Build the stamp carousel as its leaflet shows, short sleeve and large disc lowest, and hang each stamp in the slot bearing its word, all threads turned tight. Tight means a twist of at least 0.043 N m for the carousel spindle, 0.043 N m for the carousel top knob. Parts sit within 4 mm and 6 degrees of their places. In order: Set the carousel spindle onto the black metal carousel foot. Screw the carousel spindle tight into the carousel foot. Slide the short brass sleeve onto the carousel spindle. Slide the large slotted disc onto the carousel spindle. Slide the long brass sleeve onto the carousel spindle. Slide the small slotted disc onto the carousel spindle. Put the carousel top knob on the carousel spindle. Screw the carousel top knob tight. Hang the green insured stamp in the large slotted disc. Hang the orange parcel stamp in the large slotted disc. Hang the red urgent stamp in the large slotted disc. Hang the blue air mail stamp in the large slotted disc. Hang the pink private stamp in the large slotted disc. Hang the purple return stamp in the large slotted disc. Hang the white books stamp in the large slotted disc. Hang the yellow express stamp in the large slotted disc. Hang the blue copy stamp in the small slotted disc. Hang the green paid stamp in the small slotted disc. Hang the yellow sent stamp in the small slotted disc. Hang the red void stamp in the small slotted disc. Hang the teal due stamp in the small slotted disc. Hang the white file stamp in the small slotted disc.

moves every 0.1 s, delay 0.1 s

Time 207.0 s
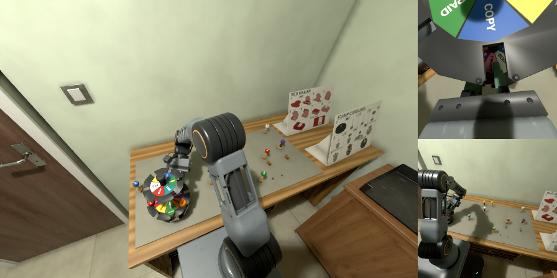C542 R465638331488564424401500515026e505553311

hold
hold
hold
R501497503
R502494508
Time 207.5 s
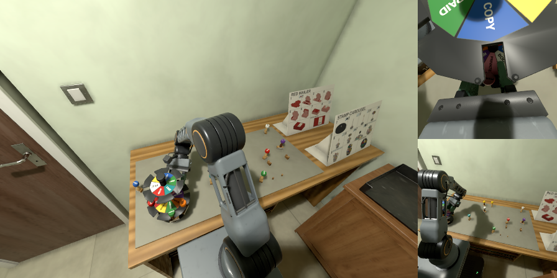C542 R465638331488564424401500515038e505553311

R507491514500502500500
R513490519500505500500
R525492522500511500500
R537496525500517500500
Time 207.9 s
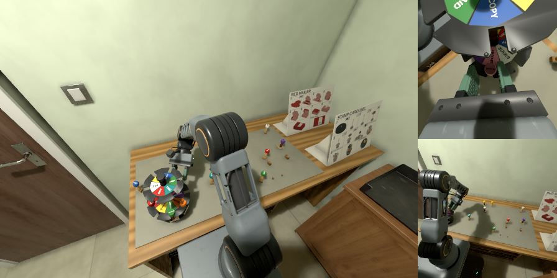C542 R468635337485564425402500519038e507553313

R546498526500522501500
R549501527500524500500
R551502528500525500500
R552502528500525500500
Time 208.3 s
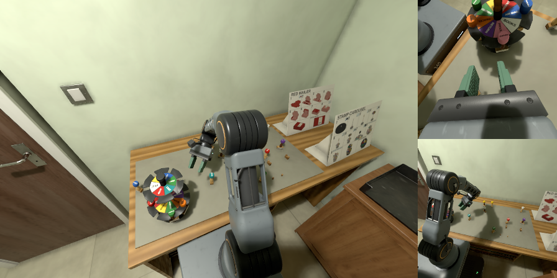C542 R487634349462564433412499548038e519551315

R552502527500525500500
R552502528500526499500
R552502529500527499500
R552503529500527500500
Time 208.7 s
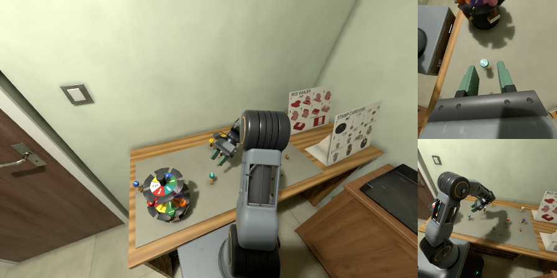C542 R510634361439564453438499578038e533552316

R553503529500527500500
R553503529500528499500
R554503529501528499500
R554503529501528500500
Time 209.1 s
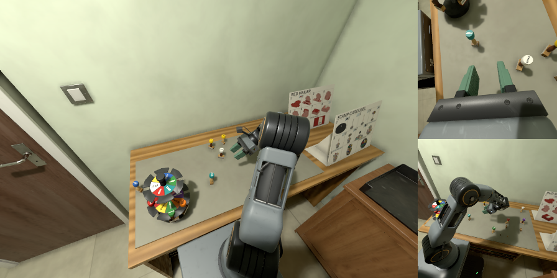C542 R533635374425564481476500597038e545555317

R554503530500528500500
R555503530500528500500
R555503530500528500500
R556503530500528499500
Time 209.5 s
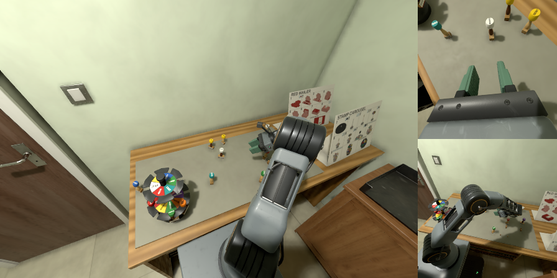C542 R557636387424564514518500598038e557560318

R557503531500528499500
R556503530501528500500
R556503530501528500500
R557503530500528500500
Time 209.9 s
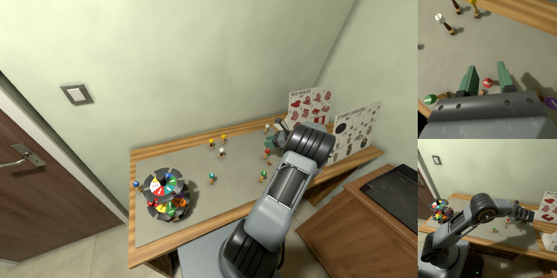C542 R582638400437564543556500583038e566567319

R555503528500527500500
R550502526501525500500
R538501520501519499500
R524501513501512499500
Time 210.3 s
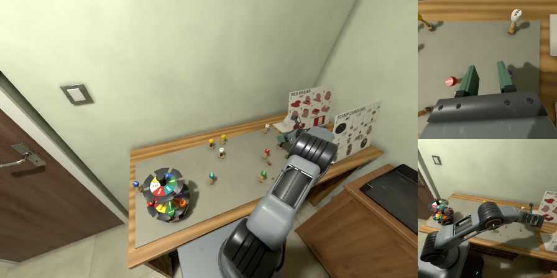C542 R607639412458564564584500554038e574576321

R511501507500506500500
R503500504500502500500
hold
hold
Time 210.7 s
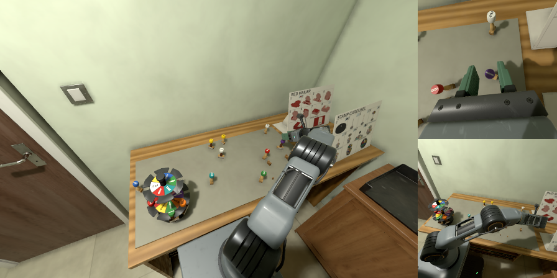C542 R614639415466564569590500544038e575580322

R499500500
hold
R499503501
R498509504
R497515505
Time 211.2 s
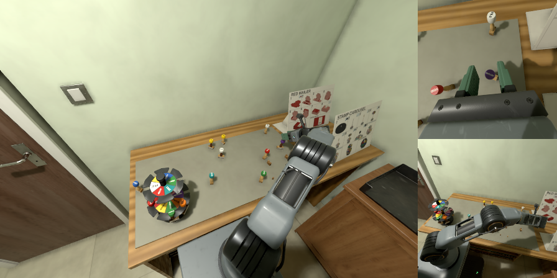C542 R613640415466564569590500544038e575580322

R497519505500501500500
R498518503
R499513502
R500507501
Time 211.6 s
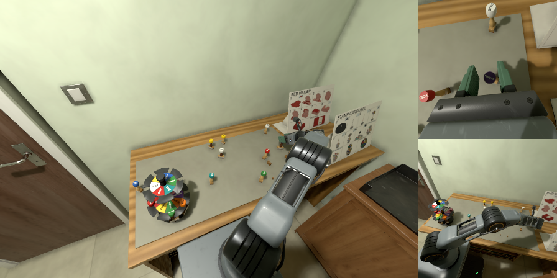C542 R612647417466564569590500544038e576583324

R500503500
hold
hold
R500500500500500500462
R500500500
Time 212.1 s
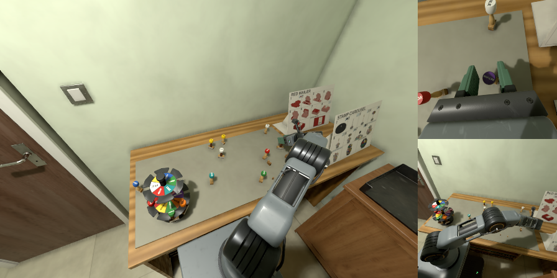C542 R612649417466564569590500544038e576585324

hold
hold
hold
hold
hold
